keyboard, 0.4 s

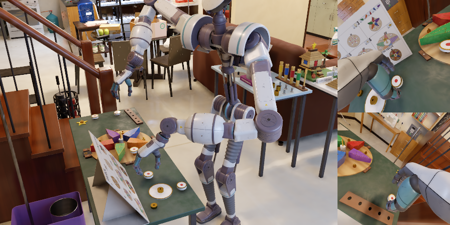R -332 855 2063, 0 100 0, -89 0 -46, 66, tips 21 15 154, 30 101 155, 6 101 154. L -133 964 1375, 0 100 1, 93 -1 36, 66, tips 22 -15 153, 30 -101 155, 6 -101 154. Camera 1819, -1 43 90, 100 3 0

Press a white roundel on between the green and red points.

L> f21 w2 x9 thumb 0 -6 -1 index 0 4 0 middle 1 4 0
